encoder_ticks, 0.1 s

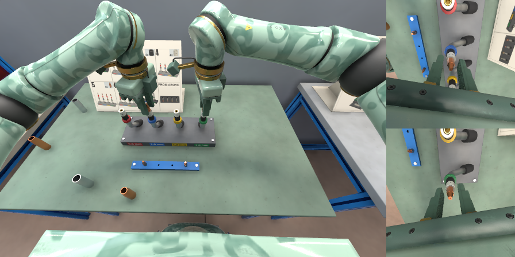R joints 102 17 -87 95 -125 115 119, 475 -27 190, 1 0 -100, 98 19 1, 27. L joints 84 33 -62 107 141 -146 -158, 473 153 190, 0 1 -100, 96 -27 0, 27. Torso joints 282. Base. Camera 163 2 507, 59 1 -81, 2 -100 0
3214,2238,1062,3129,623,3352,3406,27,2999,2428,1340,3266,3647,383,251,27,282,0,0,2048

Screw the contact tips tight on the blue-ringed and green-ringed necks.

3215,2236,1061,3125,624,3354,3403,27,2998,2428,1341,3266,3648,383,250,31,282,0,0,2048
